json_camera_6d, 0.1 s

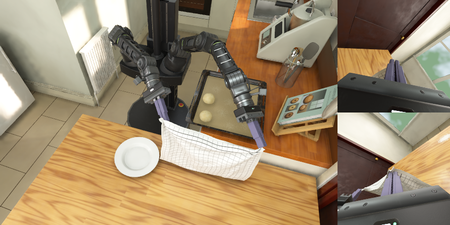R -15 27 915, 31 91 -29, -75 42 51, 1. L 335 114 826, 29 92 -28, -77 5 -63, 2. Camera 1112, 0 -64 -77
{"right": {"position": [-0.015, 0.027, 0.915], "rotation": [-0.583, -0.063, -0.810, -0.752, 0.418, 0.510], "gripper": 0.001}, "left": {"position": [0.335, 0.114, 0.826], "rotation": [0.562, -0.397, -0.725, -0.775, 0.053, -0.630], "gripper": 0.002}}

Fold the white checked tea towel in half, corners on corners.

{"right": {"position": [-0.016, 0.032, 0.916], "rotation": [-0.582, -0.068, -0.810, -0.755, 0.415, 0.508], "gripper": 0.000}, "left": {"position": [0.334, 0.119, 0.828], "rotation": [0.561, -0.398, -0.725, -0.776, 0.052, -0.629], "gripper": 0.004}}
